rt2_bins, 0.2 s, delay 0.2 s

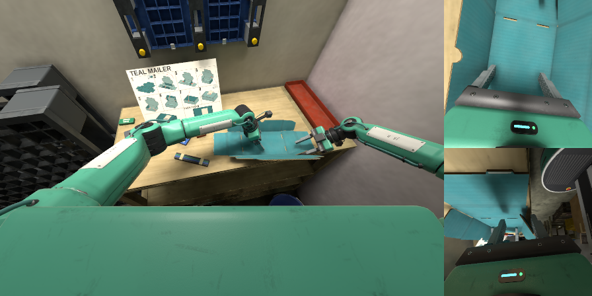R 514 -384 44, 0 71 -71, -98 -14 -13, 55. L 572 -201 30, 1 -52 -85, -100 -1 0, 95. Base. Head 0 57. Camera 122 -2 658, 54 0 -84, 0 -100 0

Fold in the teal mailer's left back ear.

0 134 148 131 128 128 128 148 128 128 128 128 128 128 34 128 128 128 128 128
